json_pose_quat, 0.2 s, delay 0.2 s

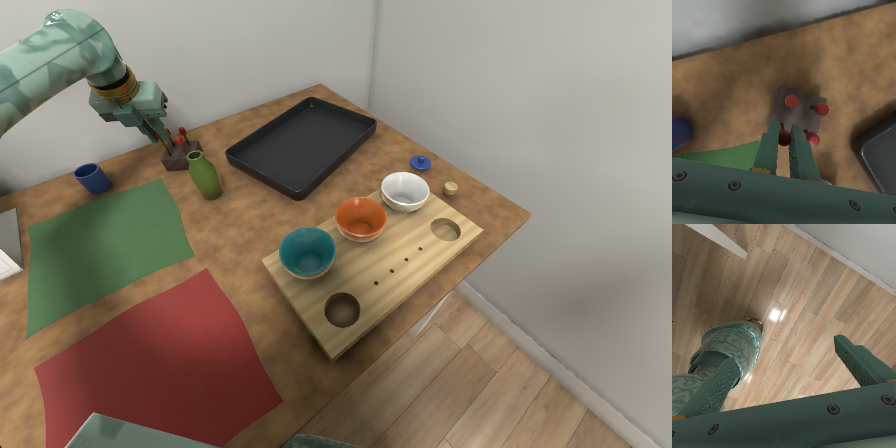R 312 -477 266, 0 0 -100, 0 -100 0, 110. L 639 504 88, 28 10 -96, 36 -93 1, 13. Base. Head 11 51. Camera 196 15 441, 61 12 -78, 20 -98 0
{"right": {"position": [0.312, -0.477, 0.266], "rotation": [0.000, 1.000, 0.000, -0.001], "gripper": 0.110}, "left": {"position": [0.639, 0.504, 0.088], "rotation": [0.024, -0.972, -0.180, -0.146], "gripper": 0.013}, "base": [0.000, 0.000, 0.000], "head": [0.199, 0.899]}

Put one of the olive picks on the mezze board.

{"left": {"position": [0.639, 0.504, 0.105], "gripper": 0.010}}
